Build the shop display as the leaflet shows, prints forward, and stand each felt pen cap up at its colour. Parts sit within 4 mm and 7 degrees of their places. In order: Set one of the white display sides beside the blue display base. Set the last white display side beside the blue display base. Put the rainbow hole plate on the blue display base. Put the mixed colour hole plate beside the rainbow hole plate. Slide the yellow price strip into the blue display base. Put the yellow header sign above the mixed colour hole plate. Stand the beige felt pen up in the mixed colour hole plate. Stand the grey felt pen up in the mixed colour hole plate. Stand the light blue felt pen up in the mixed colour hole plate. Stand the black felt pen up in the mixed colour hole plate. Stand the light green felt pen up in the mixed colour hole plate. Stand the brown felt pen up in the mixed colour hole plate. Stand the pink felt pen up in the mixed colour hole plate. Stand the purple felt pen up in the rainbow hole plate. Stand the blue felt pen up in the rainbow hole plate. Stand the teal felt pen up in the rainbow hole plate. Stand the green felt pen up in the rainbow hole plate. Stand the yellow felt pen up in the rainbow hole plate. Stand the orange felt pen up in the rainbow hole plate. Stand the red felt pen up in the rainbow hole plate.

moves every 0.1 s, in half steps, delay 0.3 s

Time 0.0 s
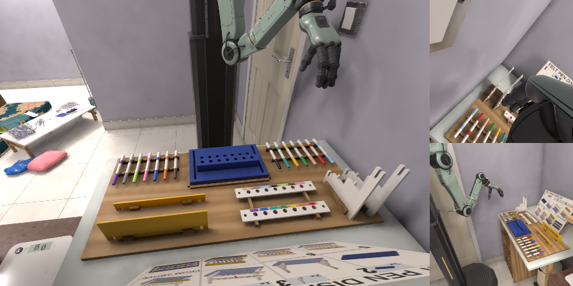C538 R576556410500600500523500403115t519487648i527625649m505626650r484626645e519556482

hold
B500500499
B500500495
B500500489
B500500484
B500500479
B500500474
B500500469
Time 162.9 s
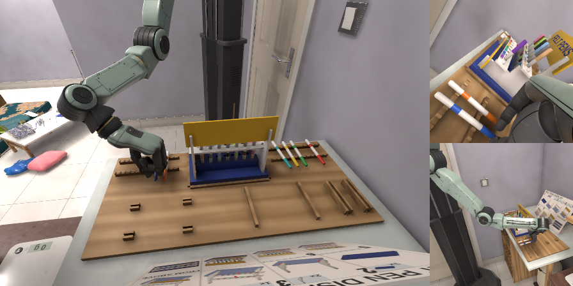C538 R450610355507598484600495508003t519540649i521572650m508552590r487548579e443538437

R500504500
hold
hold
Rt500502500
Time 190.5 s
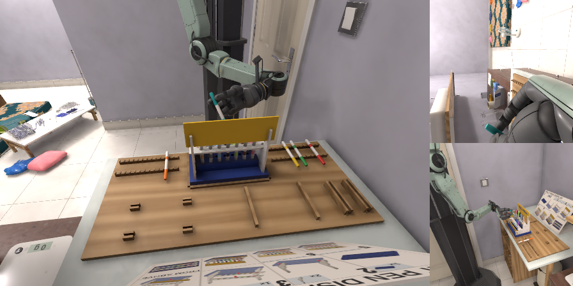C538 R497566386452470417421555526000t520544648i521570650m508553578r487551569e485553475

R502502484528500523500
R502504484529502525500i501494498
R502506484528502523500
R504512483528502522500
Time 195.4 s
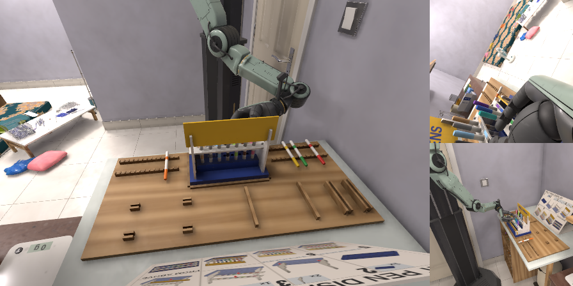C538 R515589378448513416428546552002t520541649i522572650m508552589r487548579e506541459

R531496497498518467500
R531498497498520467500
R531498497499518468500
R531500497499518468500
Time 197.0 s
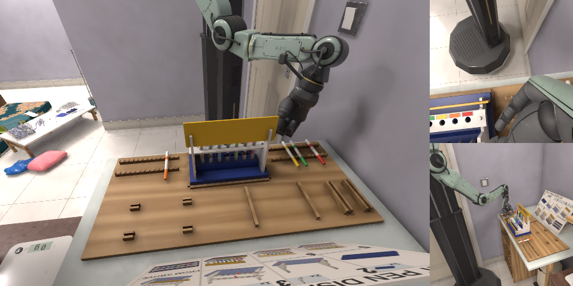C538 R542592376445566449532573560003t520541649i522572650m508553589r487548579e508533445

R526506490500520468500
R524506491500520468500
R524506491501522470500
R524508491501522470500
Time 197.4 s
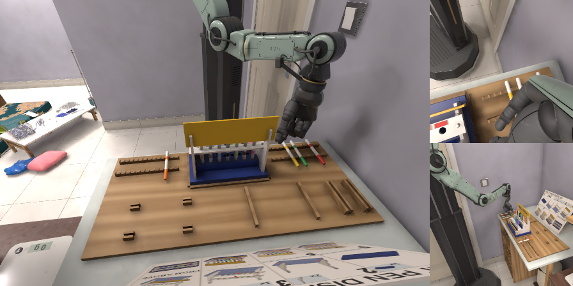C538 R549594375454578458557563553003t520541649i522572650m508553589r487548579e505534444

R527508492500522468500
R525510493500520468500
R525508493500520468500
R523510493501522470500
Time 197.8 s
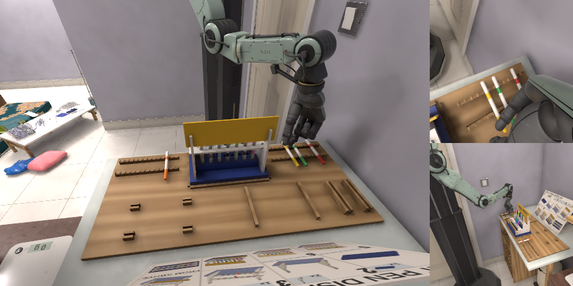C538 R556596373468589466581544540003t520541649i522572650m508553589r487548579e500536444

R525508493501522470500
R526510494500520468500
R523512493500520468500
R519516495501522470500
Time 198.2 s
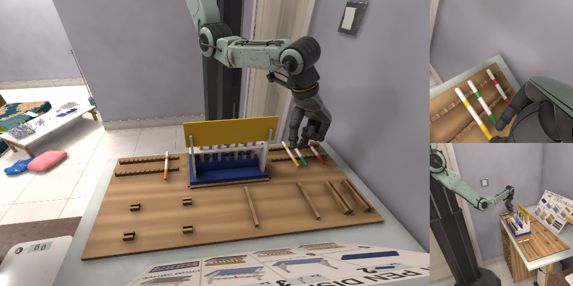C538 R562597371483594471593526527003t520541649i522572650m508553589r487548579e495539446

R518522495500520472500
R512532498498514479500
R506538498499510487500
R502526499500504494500
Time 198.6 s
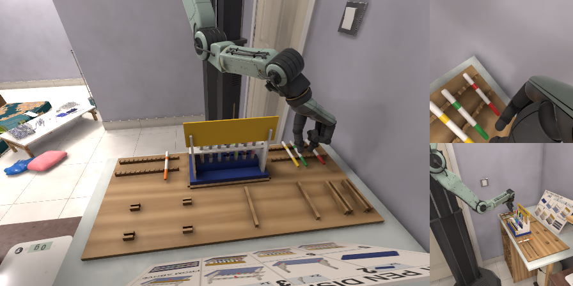C538 R569601370502596473599501510003t520541649i522572650m508553589r487548579e491543449

hold
hold
hold
R498504501500502500500
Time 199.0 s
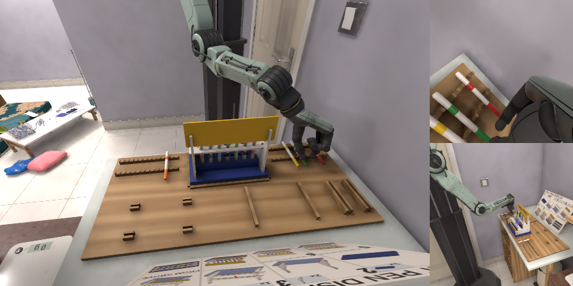C538 R570606370506596473600495506003t520541649i522572650m508553589r487548579e490544450

R498510501
R498518501500502500500
R500520500
R500520500
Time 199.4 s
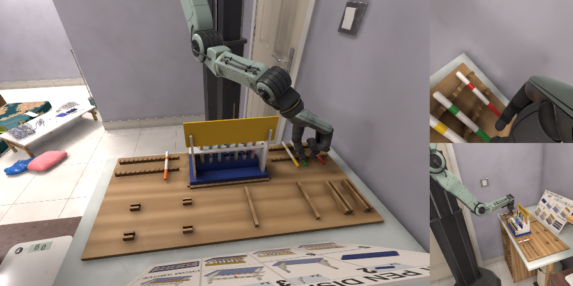C538 R570607370506596473600495505003t520541649i522572650m508553589r487548579e489544451

R500518500
R499514503
R500506500
hold
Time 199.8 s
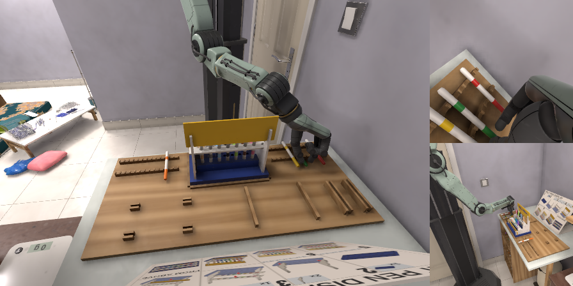C538 R570611370506596473600495505003t520541649i522572650m508553589r487548579e490544450

hold
Rt500502500i500498500
Rt500505500i500495500
hold
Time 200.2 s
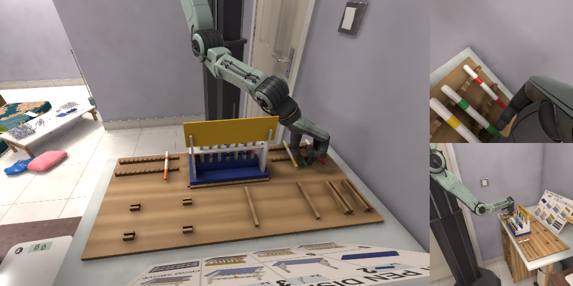C538 R570612370506596473600495504003t520541649i522572650m508553589r487548579e490544450

Rt500505500i501495500
Rt500503499i500497499
Rt500506497i501493497m500500497r500500497
R500496500m500500496r500500496
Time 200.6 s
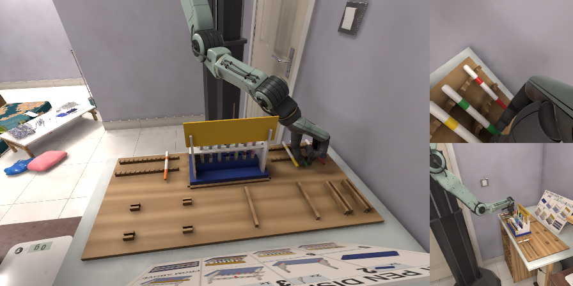C538 R570612370506596473600495504000t520543649i521570651m508553589r487548579e490544450

R498476501t500508498i501492498
R496454501496502501500t501508498m500500496r500500497
R486446503488508507500m500500496r500500497
R475452507476512511500
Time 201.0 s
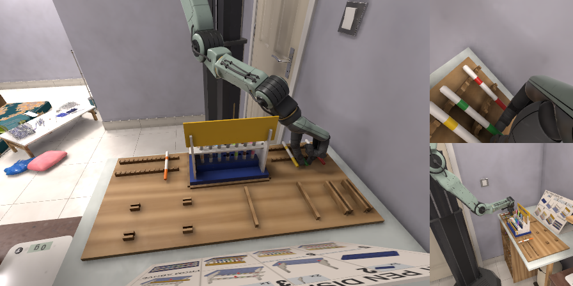C538 R569610370506596473600495505000t519544648i522569650m508553586r487549576e489544451

R467460508471516513500m500500496r500501497
R465466509469518514500
R465470509470518516500
R463472510470518516500t501507498m500501498r500501498
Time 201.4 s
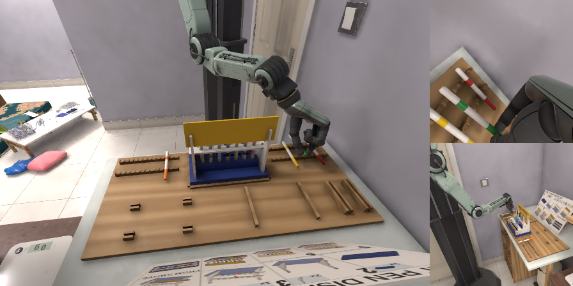C538 R564600370497591459600501496000t519544648i521569651m508553582r487549573e485549460

R461472511467518515500
R460472513467518515500
R457470512467516515500
R457472512467516515500
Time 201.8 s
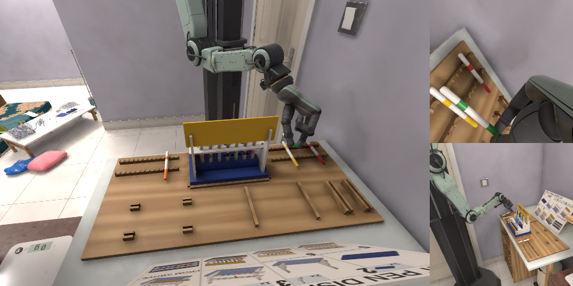C538 R554592372479576439597510480000t519544648i522569651m508554578r487550570e480554472

R457472510465516515500
R455472511465516515500
R455472511467516515500
R453472512467516515500
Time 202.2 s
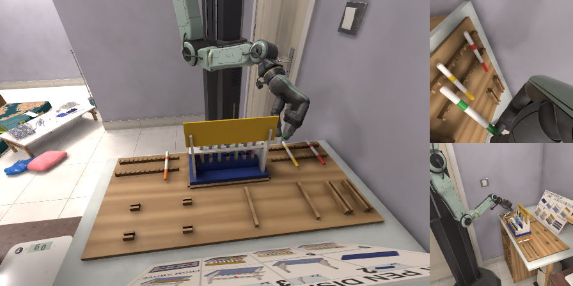C538 R545585373466559427594513467000t519544648i522569651m508554578r487550570e474556482

R451474512465516515500
R450474510465516514500
R452476508465514514500
R451478506465514514500
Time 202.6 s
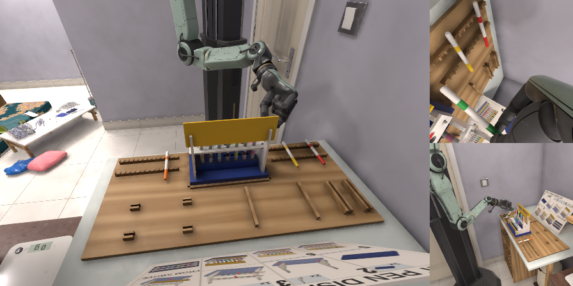C538 R534578376452536420587512453000t519544648i522569651m508554578r487550570e468558488

R450480504465514514500
R450482504465512515500
R449484502465512515500
R449484500465514514500
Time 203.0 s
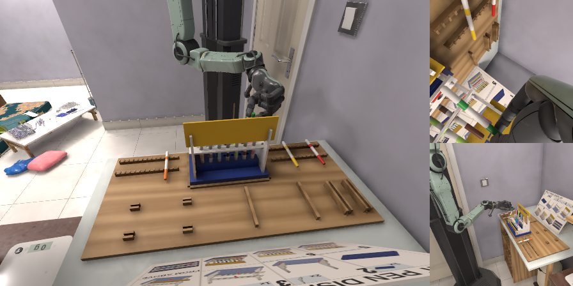C538 R522571377441510420581505442000t519544648i522569651m508554578r487550570e463558493

R451488502466514513500
R456496502470512511500
R468514501478508509500
R483528500487504505500
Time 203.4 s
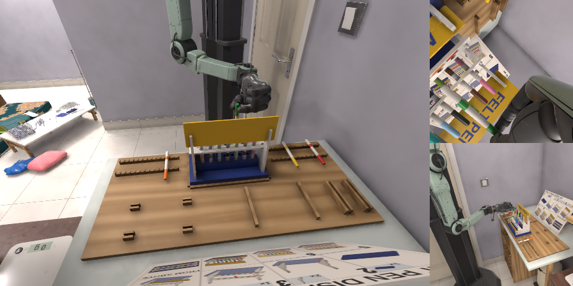C538 R511567378434484426575497434000t519544648i522569651m508554578r487550570e461558495

R494522500494502502500
R498508501
hold
hold
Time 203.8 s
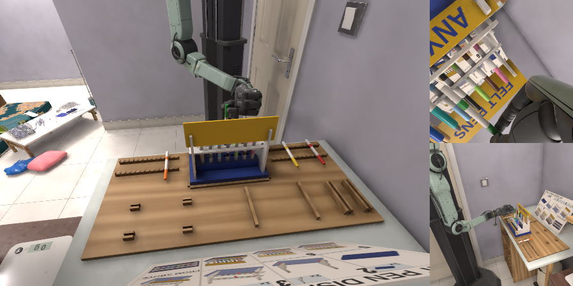C538 R506570378433473431573492432000t519544648i522569651m508554578r487550570e462558494

R498502501
R498504501503502501500
R498508501
R500510500
R500510500
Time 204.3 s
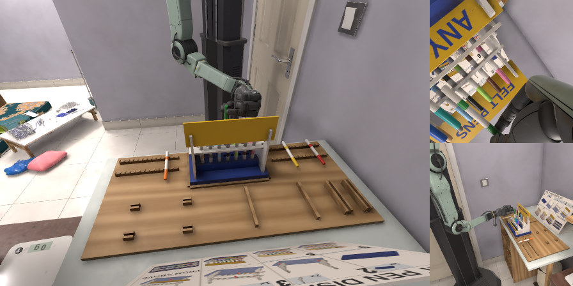C538 R506570378432473431572493431000t519544649i522569651m508554578r487550570e462558494

R500510500
R500510500
R500508500
R500506500
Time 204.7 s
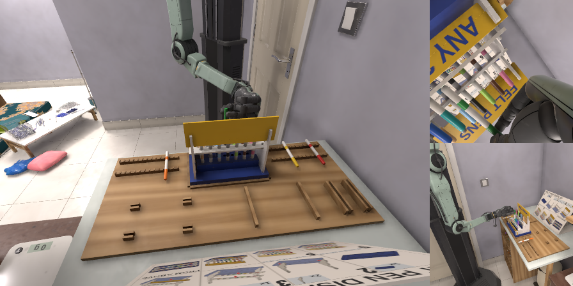C538 R506573378432473432572493431000t519544648i522569651m508554578r487550570e462558493

hold
hold
hold
R500526500
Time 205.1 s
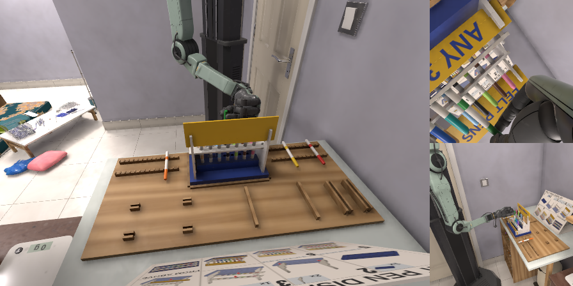C538 R506574378432473432572493431000t519544648i522569651m508554578r487550570e463558493

R501552502
R501556502
R500546500t502505499i501494498
R499534498499500498500t500502500i500498500
R500524500t500499500i500501500
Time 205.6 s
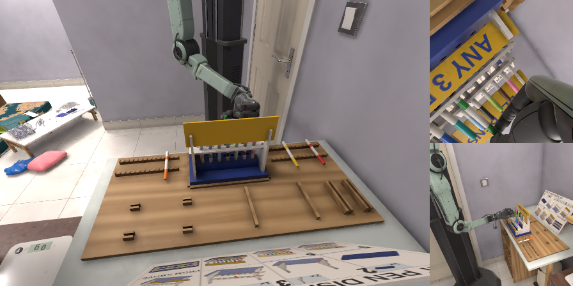C538 R506581378432473432572493431000t519544648i522569651m508554578r487550570e465558491

hold
R500502500i500501499
Rt500499500i500501500
Rt500497500i500503500
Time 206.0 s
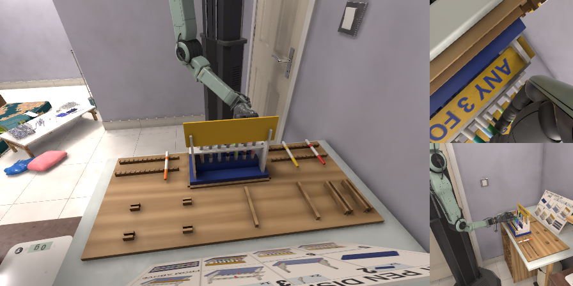C538 R506588378432473432572492431000t519543649i521570651m508554578r487550570e468558488

hold
Rt500498500m500500502r500499502
Rt500500499m500501504r500499506
R512496508502498499500t500501500m500499508r500499507
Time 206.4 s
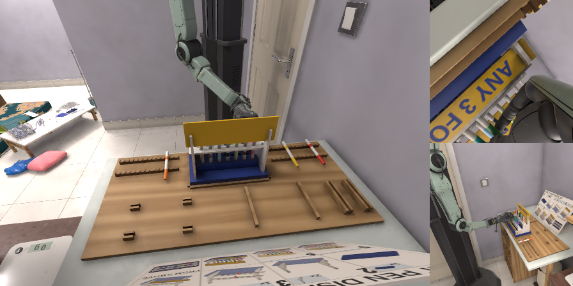C538 R506588378432474432572492431003t519541649i522571651m508554578r487550570e468558488

R528488522504498499500m500499505r500499507
R534486517512498498500m500500503
R537490501521494494500m500500503
R536494488529490491500r500500501
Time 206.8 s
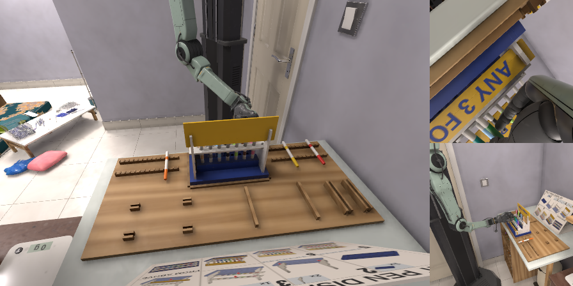C538 R508587380432474431573493432004t519540648i522573651m508554584r487549576e467558489

R534494483532486490500
R537494486534486487500m500499502r500500501
R541494491534488487500
R545496495534486487500
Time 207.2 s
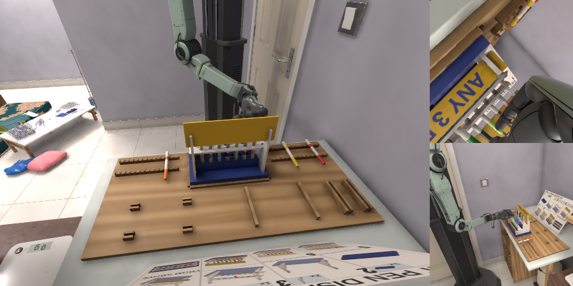C538 R516586379435490424576501435003t519541649i521573651m508553588r487548579e465558491

R548498497534486487500
R547502495534488487500
R547502493535488486500
R546504491535486486500
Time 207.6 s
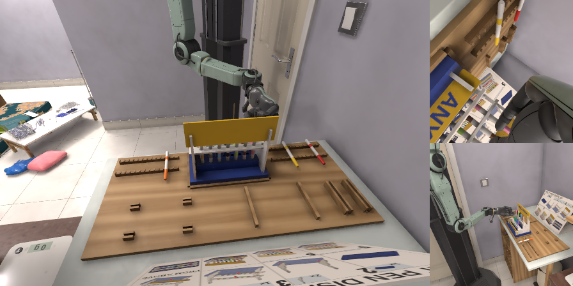C538 R526586377444516419583509444003t519541649i521573651m508552589r487548580e466558491

R543506490533486485500
R541508489533486485500
R540508487535486485500
R538510488535484486500
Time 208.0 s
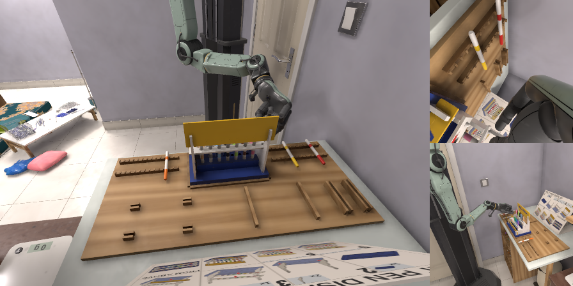C538 R538589375455544422589515457003t519541649i521573651m508552589r487548580e470557486

R535512486533482485500
R534514487533484485500
R532514488533484485500
R529514487530482484500
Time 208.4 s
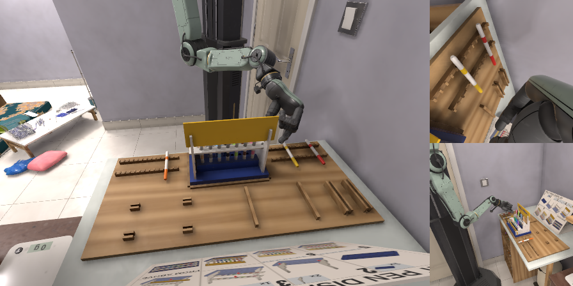C538 R546591373468564431594515470003t519541649i521573651m508552589r487548580e476556479

R527514487530482484500
R527514487532482483500
R527516487532482483500
R524518489531482486500
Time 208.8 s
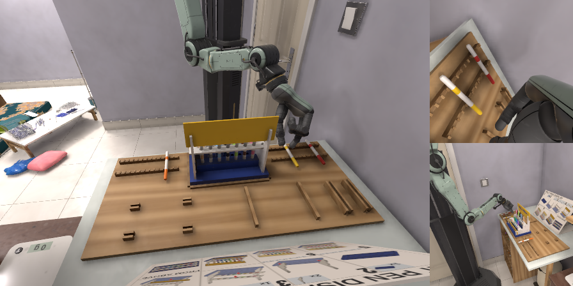C538 R554595371484581444599510486003t519541649i521573651m508552589r487548580e481553469

R522522490529482487500
R516530492523486487500
R509540495515492490500
R502532499509496495500
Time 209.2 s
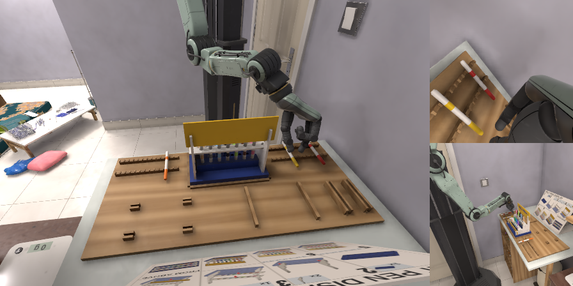C538 R560599369500593463600501501003t519541649i521573651m508552589r487548580e485548456

R501514502
hold
hold
hold
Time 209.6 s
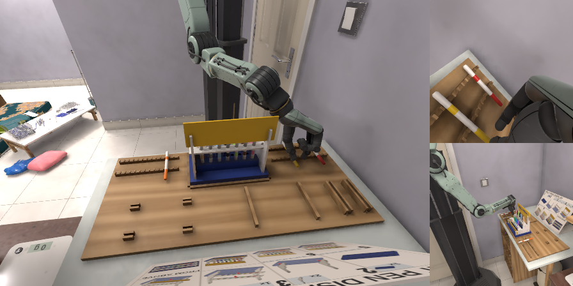C538 R562606369507596473600494507003t519541649i521573651m508552589r487548580e486546452

R497504499500502500500
R496510500501504502500
R498516501
R500520500500502500500
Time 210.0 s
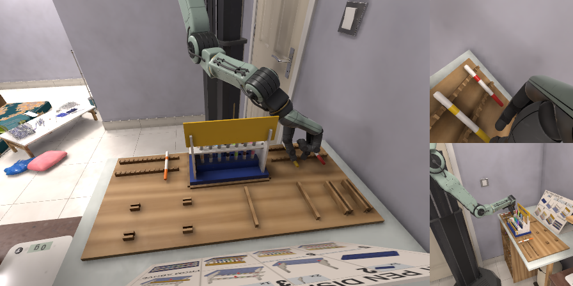C538 R562606369507596473600494506003t519541649i521573651m508552589r487548580e486546452

R500520500
R498518501
R500512500
R500506500
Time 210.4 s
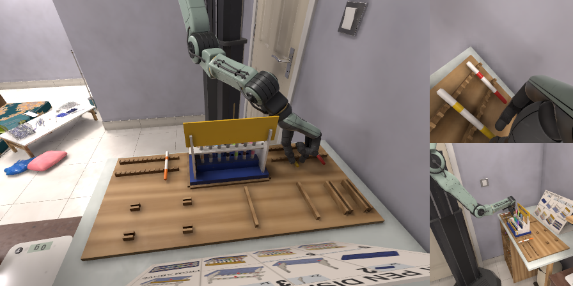C538 R562610369506596474600495504003t519541649i521573651m508552589r487548580e486546452

hold
hold
Rt500502500i500497500
Rt500505500i500494500
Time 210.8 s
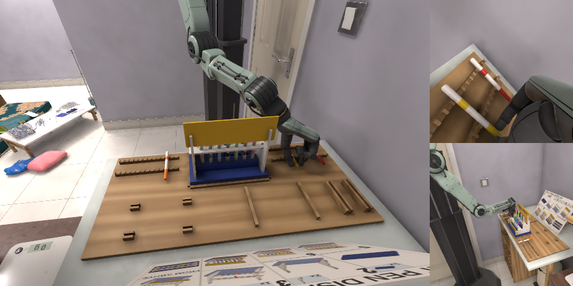C538 R562612369506596473600495504003t519541649i521573651m508552589r487548580e486546452

Rt500505500i500493500
Rt500505500i501493500
Rt501503499i501495498
Rt501507497i502492496m500500497r500500497
R500496500m500500496r500500496
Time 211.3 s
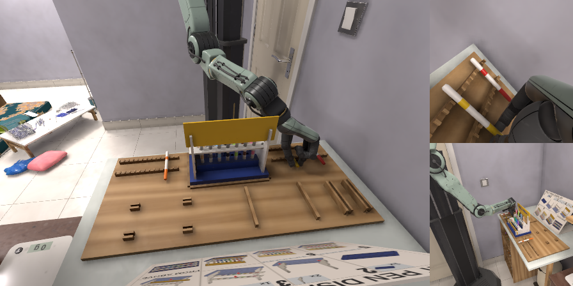C538 R562612369506596473600495504000t519543649i521569651m508552589r487548580e486546452

R498476501t500510497i501491497
R497456503496502501500i501491498m500500496r500500496
R491450505487506505500
R485454510476510509500t501509498m500500496r500500497
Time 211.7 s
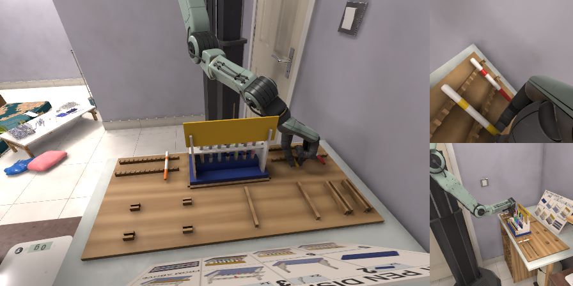C538 R562611369506596473600495504000t520544649i522568650m508552586r487548577e486546452

R480460514470514511500m500500496r500501497
R477466513470516511500
R475470512468516512500t502509498i501490497m500501497r500501497
R475472512468518512500
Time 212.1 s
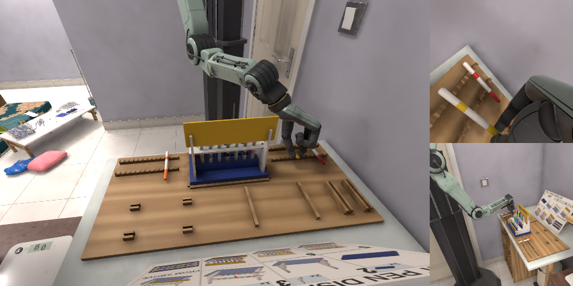C538 R559601370500592461600500499000t519544649i522568651m508552582r487549573e482551462

R473472513468516512500m500501498r499501498
R471472513466516513500
R469474514466516513500
R468474512466514513500
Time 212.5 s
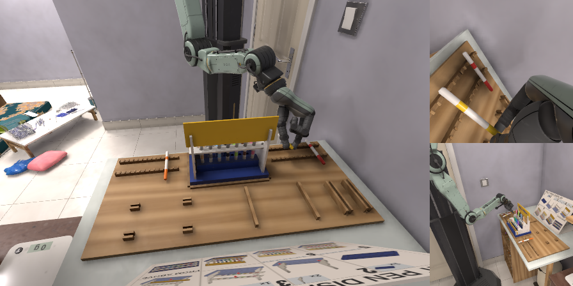C538 R553594371487580442599506485000t519544649i522568651m508553578r487550570e477555474

R466472513466514511500
R465472514466514511500
R462472512466512511500
R462472512466512511500
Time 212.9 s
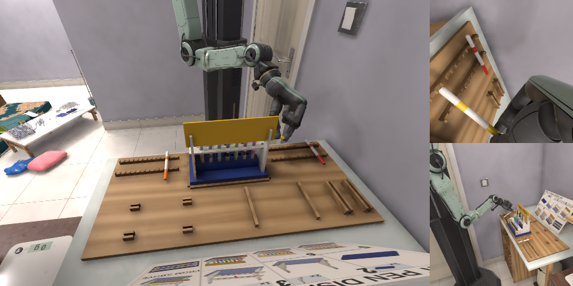C538 R545587373473562426596509472000t519544649i522568651m508554578r486551569e472557484

R462472512466512511500
R459472511464512512500
R459474509464512512500
R458476508464512512500
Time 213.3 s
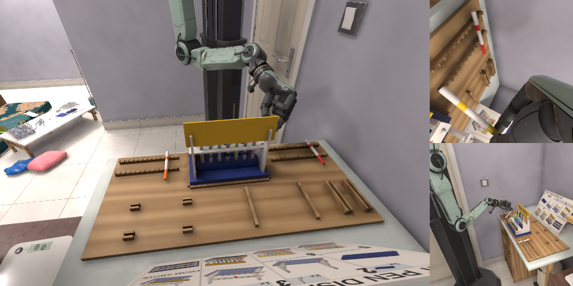C538 R536579376462539416592507461000t519544649i522568651m508554578r486551569e465558491

R457478506466510511500
R457482506466508511500
R456484504464510512500
R454486503466510511500
